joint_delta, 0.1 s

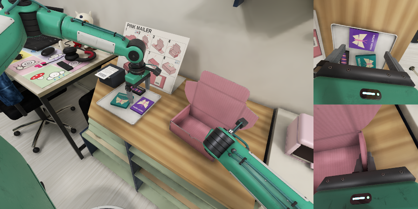R joints 67 41 -88 109 29 -74 81, 645 -167 24, 65 -4 -76, -6 -100 1, 9. L joints 103 45 -116 102 96 -72 -30, 584 245 95, 1 -1 -100, -100 -10 -1, 110. Torso joints 532. Base. Camera 201 -178 575, 55 46 -70, 65 -76 1

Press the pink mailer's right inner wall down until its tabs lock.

R482495488488465514517491 L501498501496503497498500 T498 B500500500
